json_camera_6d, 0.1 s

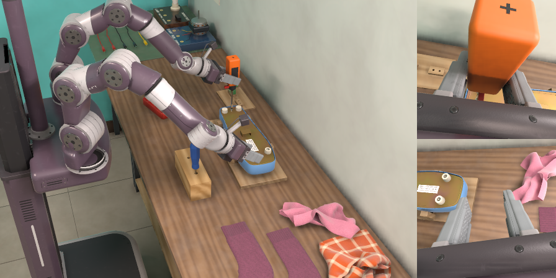R 131 42 1579, 66 25 70, 53 51 -68, 46. L 93 -226 1945, 83 20 52, 34 56 -76, 46. Base. Camera 1206, 1 -80 -60
{"right": {"position": [0.131, 0.042, 1.579], "rotation": [0.534, -0.820, -0.206, 0.525, 0.513, -0.679], "gripper": 0.046}, "left": {"position": [0.093, -0.226, 1.945], "rotation": [0.438, -0.805, -0.400, 0.339, 0.560, -0.756], "gripper": 0.046}, "base": [0.000, 0.000, 0.000]}

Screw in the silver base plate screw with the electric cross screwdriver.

{"right": {"position": [0.131, 0.042, 1.579], "rotation": [0.534, -0.820, -0.206, 0.525, 0.513, -0.679], "gripper": 0.046}, "left": {"position": [0.092, -0.218, 1.950], "rotation": [0.436, -0.806, -0.401, 0.339, 0.560, -0.756], "gripper": 0.036}, "base": [0.000, 0.000, 0.000]}
